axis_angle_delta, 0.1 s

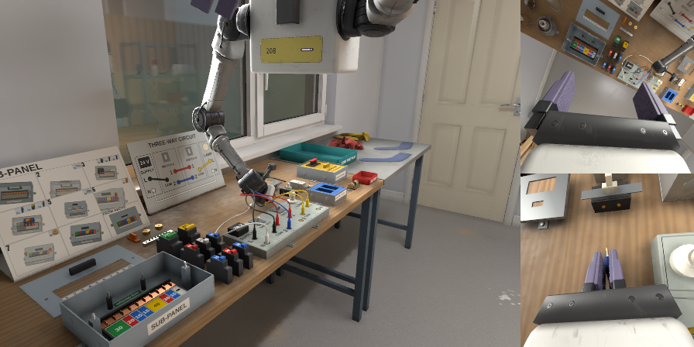R -59 -162 830, -80 -5 -59, -7 100 0, 10. L 468 40 1446, 12 -43 -89, -96 -27 0, 94. Base. Camera 1057 553 1336, -79 -54 -29, -56 83 0

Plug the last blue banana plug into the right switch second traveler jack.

right position: 1.3 -2.6 2.9; rotation: 0.01 -1.00 -0.09 5.4; gripper: 0.0
left position: 0.0 0.0 0.0
base: 0.0 0.0 0.0
